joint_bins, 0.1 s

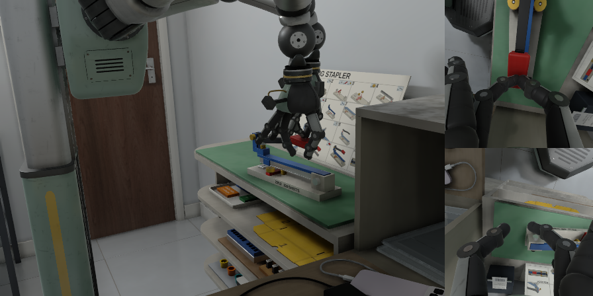R joints 118 51 -128 127 -68 5 46, 422 -265 945, 1 0 -100, -42 91 0, 25, tips 0 -22 145, 23 103 129, 0 21 147, -23 103 129. L joints 104 -13 -113 70 -71 24 10, 504 -115 946, -6 2 -100, 96 28 -5, 0, tips 0 6 143, 23 -84 143, 0 -4 146, -23 -84 143. Torso joints 750. Base. Camera 30 -1125 1203, 24 94 -25, 96 -26 -6

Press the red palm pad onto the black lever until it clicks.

128 128 128 128 128 128 128 50 128 128 128 128 128 128 128 128 128 128 128 128 128 128 128 128 128 128 128 0 128 128 128 128 128 128 128 128 128 128 128 128 128 128 128 128
